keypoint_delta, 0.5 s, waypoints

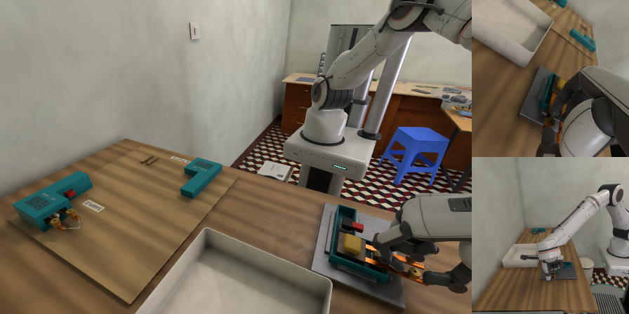R 322 391 239, 0 100 0, -85 0 53, 11, tips 24 43 155, 25 91 157, 9 62 105, -14 57 94, -30 55 84. Base. Camera 433, 0 51 86, 100 0 0

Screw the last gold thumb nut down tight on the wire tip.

R499500500504500507497500493t500500500i500500499m500500500r500500500l500500500 B500500500
